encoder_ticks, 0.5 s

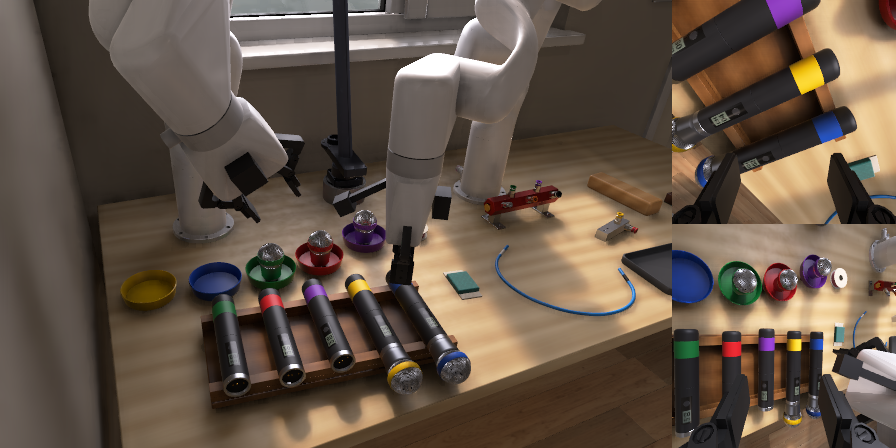R joints -80 -15 69 119 35 96 153, 414 -253 255, -34 46 -82, -1 87 49, 58. L joints 12 24 38 106 -18 55 -58, 446 -59 139, 1 0 -100, -90 44 -1, 72. Camera 1023 -362 585, -81 27 -52, 30 95 4
1137,1874,2833,3400,2449,3145,3794,58,2181,2326,2479,3255,1841,2676,1385,72

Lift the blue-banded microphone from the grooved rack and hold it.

1179,1876,2780,3390,2517,3270,3786,58,2076,2420,2561,3220,1740,2701,725,72
